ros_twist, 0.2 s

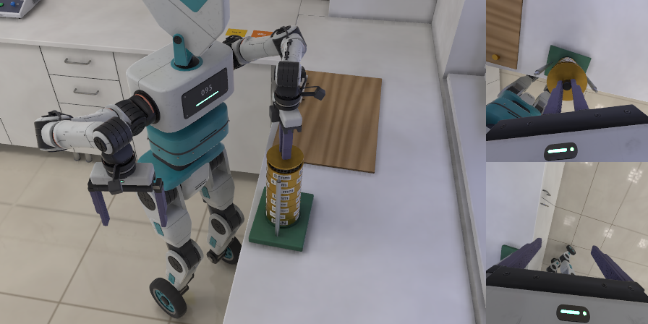R 398 -501 353, 0 0 -100, -79 -62 0, 128. L 488 -35 299, 0 0 -100, 79 -61 0, 21. Base. Camera 1128 -915 1265, -49 54 -68, 75 66 -3

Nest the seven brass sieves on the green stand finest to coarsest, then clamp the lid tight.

right_twist: {linear: {x: 0.000, y: 0.000, z: 0.000}, angular: {x: 0.00, y: 0.00, z: 0.00}}
right_gripper: {position: 0.128}
left_twist: {linear: {x: 0.000, y: -0.001, z: -0.012}, angular: {x: 0.00, y: 0.00, z: 0.00}}
left_gripper: {position: 0.012}
cmd_vel: {linear: {x: 0.000, y: 0.000}, angular: {z: 0.00}}
